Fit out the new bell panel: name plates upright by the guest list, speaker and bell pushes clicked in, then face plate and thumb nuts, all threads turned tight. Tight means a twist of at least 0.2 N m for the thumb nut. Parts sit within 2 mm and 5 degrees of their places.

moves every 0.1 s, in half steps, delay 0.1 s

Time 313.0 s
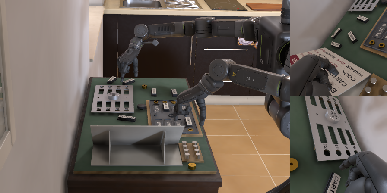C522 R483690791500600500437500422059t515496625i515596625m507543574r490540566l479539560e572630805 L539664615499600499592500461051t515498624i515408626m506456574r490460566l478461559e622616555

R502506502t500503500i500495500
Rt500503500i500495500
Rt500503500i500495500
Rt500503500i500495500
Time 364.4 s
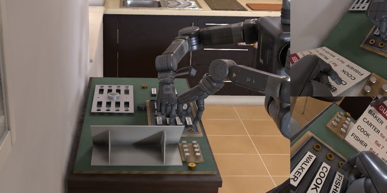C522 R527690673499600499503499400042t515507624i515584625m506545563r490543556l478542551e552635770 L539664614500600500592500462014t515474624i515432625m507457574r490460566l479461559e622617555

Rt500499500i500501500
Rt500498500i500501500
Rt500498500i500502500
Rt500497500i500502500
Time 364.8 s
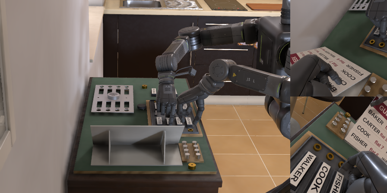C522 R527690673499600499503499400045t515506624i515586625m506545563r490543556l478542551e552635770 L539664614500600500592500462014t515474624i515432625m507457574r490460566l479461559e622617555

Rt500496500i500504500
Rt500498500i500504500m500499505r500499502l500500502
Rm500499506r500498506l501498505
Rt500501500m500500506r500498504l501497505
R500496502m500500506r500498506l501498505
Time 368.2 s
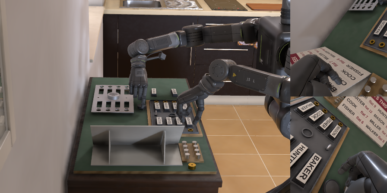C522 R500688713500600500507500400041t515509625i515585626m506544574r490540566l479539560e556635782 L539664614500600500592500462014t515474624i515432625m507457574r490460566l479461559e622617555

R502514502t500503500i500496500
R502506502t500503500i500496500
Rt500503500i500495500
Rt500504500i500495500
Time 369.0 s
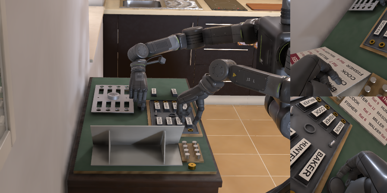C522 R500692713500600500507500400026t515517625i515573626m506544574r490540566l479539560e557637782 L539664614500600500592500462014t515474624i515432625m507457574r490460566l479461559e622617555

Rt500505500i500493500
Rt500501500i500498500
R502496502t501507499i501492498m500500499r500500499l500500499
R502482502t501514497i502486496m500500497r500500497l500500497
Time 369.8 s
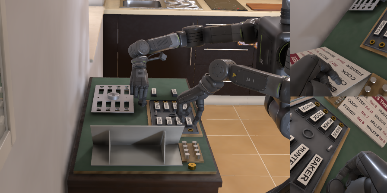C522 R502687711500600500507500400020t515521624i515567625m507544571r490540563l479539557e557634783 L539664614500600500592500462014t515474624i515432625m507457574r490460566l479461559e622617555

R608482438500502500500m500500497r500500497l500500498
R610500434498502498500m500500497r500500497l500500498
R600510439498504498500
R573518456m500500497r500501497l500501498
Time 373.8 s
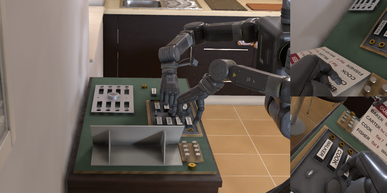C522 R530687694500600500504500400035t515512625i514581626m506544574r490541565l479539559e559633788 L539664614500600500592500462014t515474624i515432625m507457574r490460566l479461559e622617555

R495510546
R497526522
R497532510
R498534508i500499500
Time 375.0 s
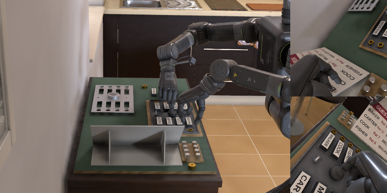C522 R529687702499600497504497400036t515512625i515583625m506544574r490540566l479539559e564635795 L540664615500600500592500460019t515477625i515429625m507457574r490460566l479461559e622617555

R502454504504512500500i500498501e498464508 L534548570500542500500
R502436528502530500500i500501501 L536572566500548500500
R505422558500546500500i500501500 L527586550502548500500
R505428592500556500500 L514574529502538500500
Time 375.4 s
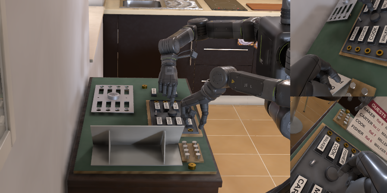C522 R530680704500600500495500400034t515512625i515580626m506544574r490540566l479539559e564629797 L545674626500600500579500439024t515481625i515426625m507457574r490460566l479461559e619618556

R506450616500560500500 L507552514500524500500
R505470630500564500500i500501500 L504530504500512500500
R507476635500564500500 L502516502e492494502
R507480635500564500500 L500506500e498494500
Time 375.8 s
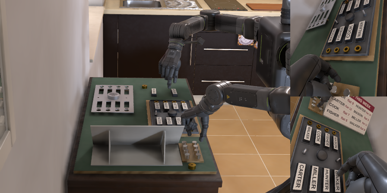C522 R531669724499600500456499410035t515512625i515580626m506544574r490540566l479539559e580622814 L547685630500600500566500425024t515481625i515426625m507457574r490460566l479461559e616621556

R507480633500562498500
R505482626500558498500
R504484614500554498500
R503490586502542500500
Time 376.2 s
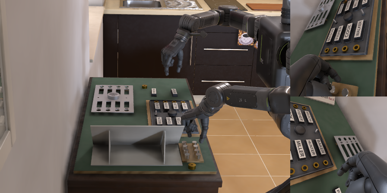C522 R532665751500600499423499436035t515512625i515581626m506544574r490540566l479539559e602619826 L547686630500600500566500425024t515481625i515426625m507457574r490460566l479461559e615620557

R501492558502528500500
R500496528
hold
hold
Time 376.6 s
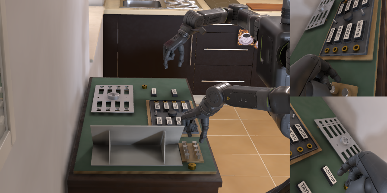C522 R533664764499600500411499454035t515512625i515581626m506544574r490540566l479539559e612618828 L547686630500600500566500425024t515481625i515426625m507457574r490460566l479461559e615620557

R500500498500500500500 L500500500
hold
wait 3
R498500498 L496500498
R496500498
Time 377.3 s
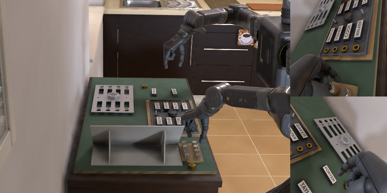C522 R533664764499600500411499454035t515512625i515581626m506544574r490540566l479539559e612618828 L547686630500600500566500425024t515481625i515426625m507457574r490460566l479461559e615620557

hold
hold
hold
L502512502t500496500i500503500
L504524502t500493500i500505500
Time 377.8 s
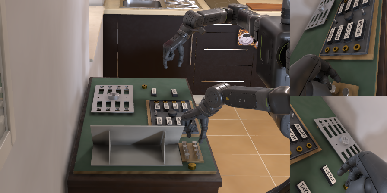C522 R533664764499600500411499454035t515512625i515581626m506544574r490540566l479539559e612618828 L547687629500600500566500425024t515481625i515426625m507457574r490460566l479461559e615620557

L504526502498498500500i500505500
L502516500t500495500i500506500
L500508500500500500500t500495500i500506500
Lt500495500i500506500
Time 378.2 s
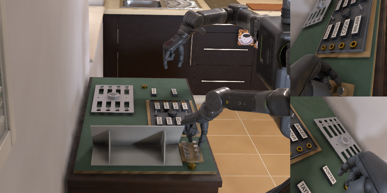C522 R533664764499600500411499454035t515512625i515581626m506544574r490540566l479539559e612618828 L547691630500600500566500425016t515475625i515431626m507457574r490460566l479461559e614621557

Lt500495500i500506500
Lt500495500i500506500
Lt500495500i501506500
Lt500499500i500503500
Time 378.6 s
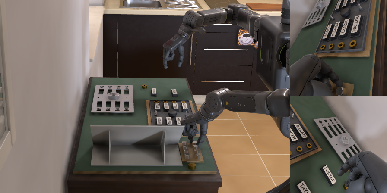C522 R533664764499600500411499454035t515512625i515581626m506544574r490540566l479539559e612618828 L547691630500600500566500425006t515469625i515439626m507457574r490460566l479461559e614622557

Lt501495498i501506498m500500499r500500499
L500496500t501491497i502509497m500500497r500500497l500500498
L500480500t501488496i502512496l501500497
L498460508m500500497r500500497
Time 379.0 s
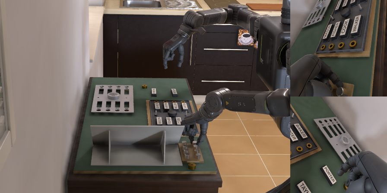C522 R533664764499600500411499454035t515512625i515581626m506544574r490540566l479539559e612618828 L547691630500600500566500425004t515468624i516440626m507456573r490460565l479461559e614621557

L484446543t501488497i502512496m500500497r500500497l501499497
L469446586i502512496m500500497r500500497
L457464620500502500500m500500497r500500497l500500498e373498545
L450484635m500500497r500500497l500500498e358498560
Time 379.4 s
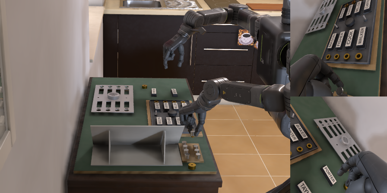C522 R533664763499600500411499454035t515512625i515581626m506544574r490540566l479539559e612618828 L545682637500600500566500425003t515467624i516441626m507456570r490460561l479460555e607621559

L448496641e355504578
L450498639t501488496m500500497r500499497l500499498
L452498640500502500500
L452498640m500500497l500499498
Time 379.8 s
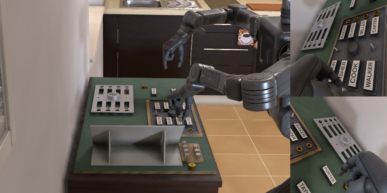C522 R533664764500600500411499454035t515512625i515581626m506544574r490540566l479539559e612618828 L535681665500600500566499425003t515467624i516441626m507456566r490460558l479460553e580621574

R502498498 L452498640
L450498639m500499498r499499499l500499499e417506628
L452498638e431502630
L450498637502502502500e442502635
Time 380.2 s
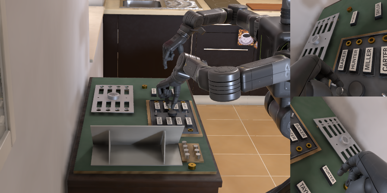C522 R533664764499600500411499454035t515512625i515581626m506544574r490540566l479539559e612618828 L526681693501600499565499424003t515467624i516441626m507456564r490459557l478459551e561624598

L452506634r500498499e456510634
L457510622
L469520588
L481526551
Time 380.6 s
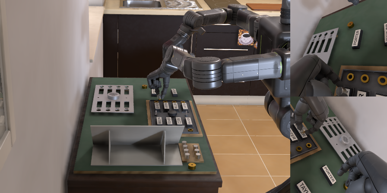C522 R533664764500600500411499454035t515512625i515581626m506544574r490540566l479539559e612618828 L517682720501600500564499423004t515467624i516441626m507455563r490457556l478458551e552625625

L491524518
L498516502
L500506496
hold
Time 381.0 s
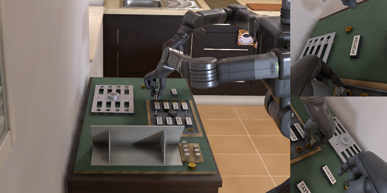C522 R533664764500600500411499454035t515512625i515581626m506544574r490540566l479539559e612618828 L515686727501600500564499423004t515467624i516441626m507455563r490457555l478458551e551628632

hold
hold
hold
Lt502489497
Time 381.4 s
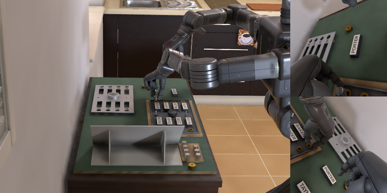C522 R533664764500600500411499454035t515512625i515581626m506544574r490540566l479539559e612618828 L515687727500600500564500423004t515467624i516441626m507455563r490457555l478458551e551629632

hold
L504496496
hold
L502496496
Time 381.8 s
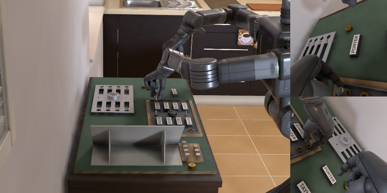C522 R533664764500600500411499454035t515512625i515581626m506544574r490540566l479539559e612618828 L515687727500600500564500423004t516467624i516441626m507455563r490457555l478458551e551629632

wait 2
L502498498
L504500500500500502500
L506502500500502506500
L508504502502502506500
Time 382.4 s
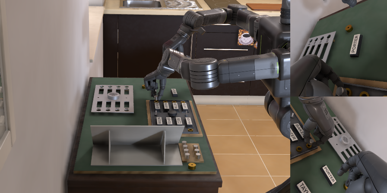C522 R533664764500600500411499454035t515512625i515581626m506544574r490540566l479539559e612618828 L515687726500600500564500423004t516467624i516441626m507455563r490457555l478458551e551629632

L506506500502500504500
L502506498
L500506498
L502506498
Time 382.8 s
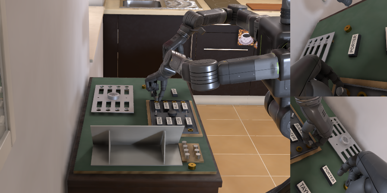C522 R533664764500600500411499454035t515512625i515581626m506544574r490540566l479539559e612618828 L516688727497600501564502423004t516467624i516441626m507455563r490457555l478458551e552630631

hold
L502498498
hold
hold
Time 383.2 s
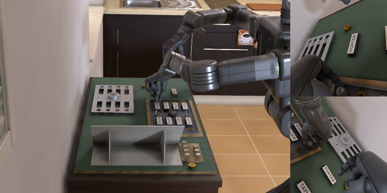C522 R533664764500600500411499454035t515512625i515581626m506544574r490540566l479539559e612618828 L516689727497600501564502423004t516467624i516441626m507455563r490457555l478458551e552630631

Lt501494498i501506498
Lt500499500i500500501
Lt500501500i500499500
Lt500502500i500499500
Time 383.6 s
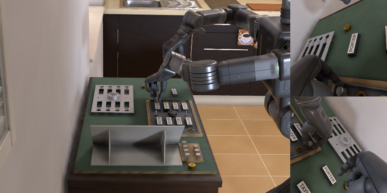C522 R533664764500600500411499454035t515512625i515581626m506544574r490540566l479539559e612618828 L516689727497600501564502423005t516468624i516439627m507455563r490457555l478458551e552630631

Lt500502500i500498499
Lt500503500i499497500
Lt500508500i499491500m500501504r500502504l501502502
Lt500511500i499488500l501502503
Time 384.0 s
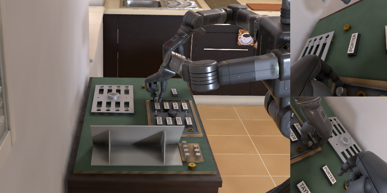C522 R533664764500600500411499454035t515512625i515581626m506544574r490540566l479539559e612618828 L516689727497600501564502423009t515470625i516437626m507455563r490457556l478458551e552630631

Lm500501508r500502507l501502506
Lm500501507r500500504l500501505
Lm499500506r500500503l500501503
Lr500500502l500500502
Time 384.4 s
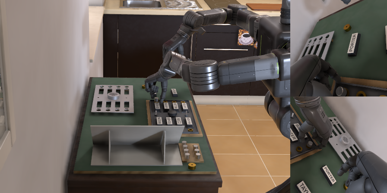C522 R533664764500600500411499454035t515512625i515581626m506544574r490540566l479539559e612618828 L516689727497600501564502423024t515480624i515426626m507457572r490459562l479461557e552630631

Lm500499502r500500502l500500502
Lm500500501r500500502
L504488496r500500502
L504474494
L511468483r500501501
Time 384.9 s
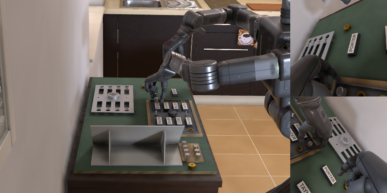C522 R533664764500600500411499454035t515512625i515581626m506544574r490540566l479539559e612618828 L516689727497600501564502423025t515481624i515425626m506457574r490459565l478461559e552630631

L524474467498500496500e502478468
L526492461498500494500e504488464
L520510471e503500476
L511526483
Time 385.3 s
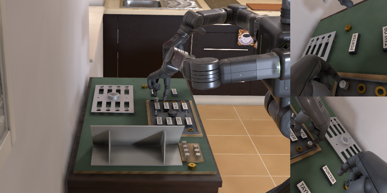C522 R533664764499600500411499454035t515512625i515581626m506544574r490540566l479539559e612618828 L519684722499600500564501423025t515481624i515425626m506457574r490460566l478461559e552627626

L504530492
L504534492i500501500
Li500501500
hold
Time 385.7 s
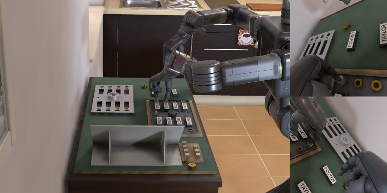C522 R533664764499600500411499454035t515512625i515581626m506544574r490540566l479539559e612618828 L520686721498600502564503423025t515481624i515425625m506457574r490460566l478461559e552629624

L502530492
Li501502500
L502526492
L502508494i501503501
L502488496
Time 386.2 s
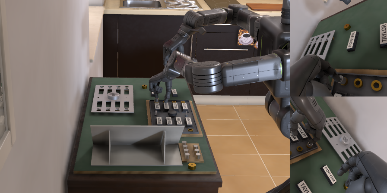C522 R533664764499600500411499454035t515512625i515581626m506544574r490540566l479539559e612618828 L520686721497600503564504423025t515481624i515425625m506457574r490460566l478461559e552629623

L502472492494506496500
L507458480496514498500
L519460439498530500500i499500500
L534470398500544498500i500499500e528476399
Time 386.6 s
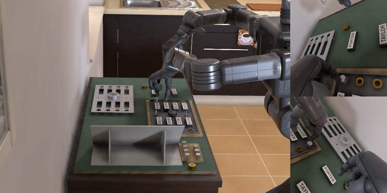C522 R532664764500600500411499454035t515512625i515581626m506544574r490540566l479539559e612618828 L520682719499600500561500421024t515481624i516427626m506457574r490460566l478461559e552626622

L540482366500556498500
L542492358500560500500i500499500
L544498356500562500500
L544500358500562498500
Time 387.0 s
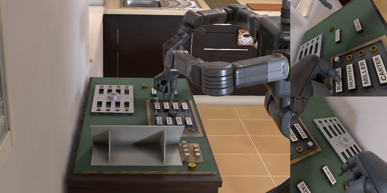C522 R533664763499600500411499454035t515512625i515581626m506544574r490540566l479539559e612618828 L526678696499600500531500405024t515481624i516426626m506457574r490460566l478461559e560623600

L544498358500564498500
L544500358500562498500
L544500354500562498500e564502435
L542500354498562498500
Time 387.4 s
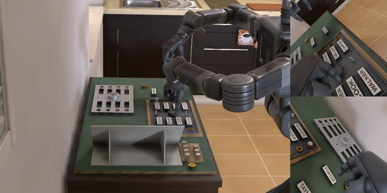C522 R533664764500600500411499454035t515512625i515581626m506544574r490540566l479539559e612618828 L534678669499600500490500401024t515481624i515426626m506457574r490460566l478461559e573627581

L542498354498564500500
L544502356498562498500
L542510362498560498500e548498467
L537522376498556498500e540498474
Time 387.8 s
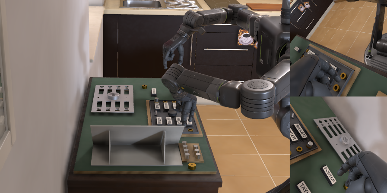C522 R533664764500600500411499454035t515512625i515581626m506544574r490540566l479539559e612618828 L542678641499600500450500413024t515481624i515426626m506457574r490460566l478461559e584627571

L527532411498544498500e521500487
L515538451498530498500
L505530480
L500520494
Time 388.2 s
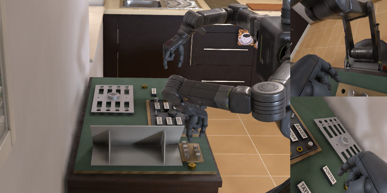C522 R533664763499600500411499454035t515512625i515581626m506544574r490540566l479539559e612618828 L547684622500600500426500432024t515481624i515426626m506457574r490460566l478461559e589627568

hold
hold
hold
hold
hold
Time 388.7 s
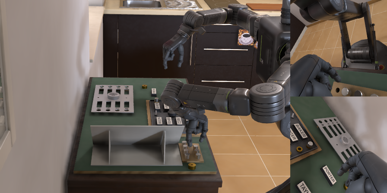C522 R533664763499600500411499454035t515512625i515581626m506544574r490540566l479539559e612618828 L547687621500600500425500434024t515481624i515426626m506457574r490460566l478461559e589628568

L500500502
hold
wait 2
L504512500t500495500i500506500
L508524500
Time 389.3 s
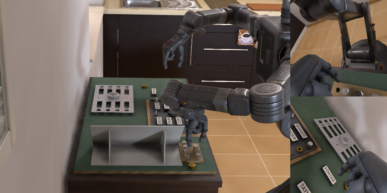C522 R533664763499600500411499454035t515512625i515581626m506544574r490540566l479539559e612618828 L547687622500600500425500434024t515481624i515426626m506457574r490460566l478461559e589628568

L508526500502502500500t500495500i500507500
L504516500t500495500i500507500
Li500507500
L500502500t499496500i500507500
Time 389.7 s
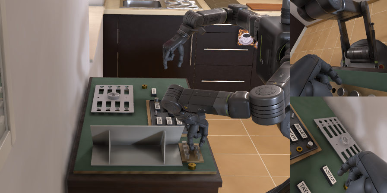C522 R533664763499600500411499454035t515512625i515581626m506544574r490540566l479539559e612618828 L548691622500600500425500434015t516475625i516433626m506457574r490460566l478461559e589630568

Lt499495500i500507500
Lt500495500i501507500
Lt500495500i501507500
Lt501498499i501505498
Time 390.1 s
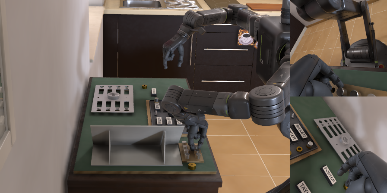C522 R533664763499600500411499454035t515512625i515581626m506544574r490540566l479539559e612618828 L548691622500600500425500434007t515470625i516441626m506457574r490460566l478461559e589630568

Lt501493498i501509497m500500499r500500499l501500499
L500496498t501489497i502512495m500500497r500500497l501500497
L500482500t501486496i502512495
L500464506500498500500t501486496i502513495m500500497r500500497
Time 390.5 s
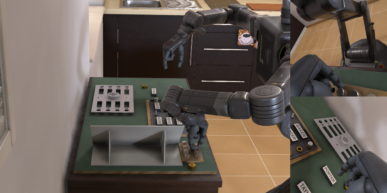C522 R533664763499600500411499454035t515512625i515581626m506544574r490540566l479539559e612618828 L548691622500600500424500434005t515470625i516443626m506457573r490460565l479461558e589630568

L492448538m500500497r500500497l501499498
L484444575500498500500m500500497l501499498
L474458611500498500500m500500497r500500497l500499498e433494546
L469480628500496500500e423498560
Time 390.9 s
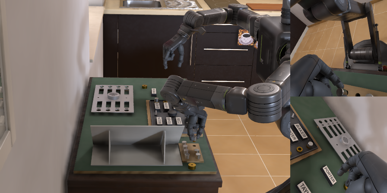C522 R533664763499600500411499454035t515512625i515581626m506544574r490540566l479539559e612618828 L546683629500600500425500434005t515469624i516443626m506456569r490460561l479460555e586628570

L468494636500496500500m500500497r500499497l500500498e420504572
L468498634500496500500e421508582
L468496634m500500497r500499498l500499498e427506588
L468498634502496502500e431506596
